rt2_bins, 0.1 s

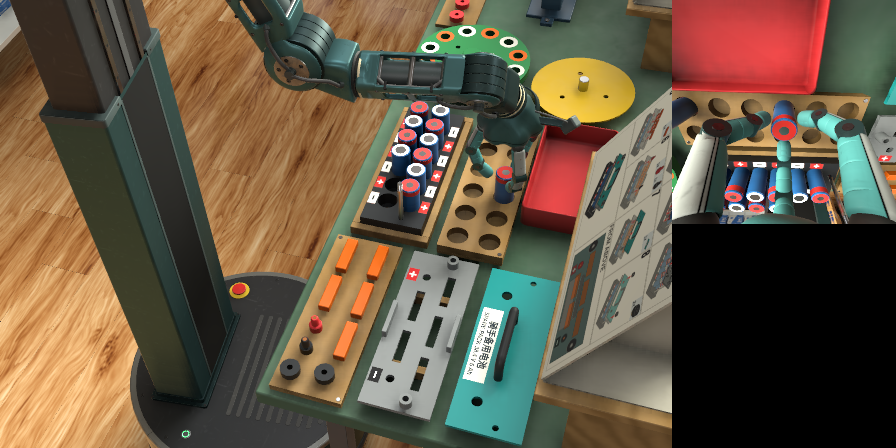R 520 43 76, 0 0 -100, -57 -82 0, 37, tips 0 -26 153, 24 14 152, -24 14 152. Base. Camera 563 -1014 1114, -21 64 -74, 97 22 -8

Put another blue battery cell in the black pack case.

0 128 128 128 128 128 128 204 128 130 128 127 127 128 129 127 128 128 128 128
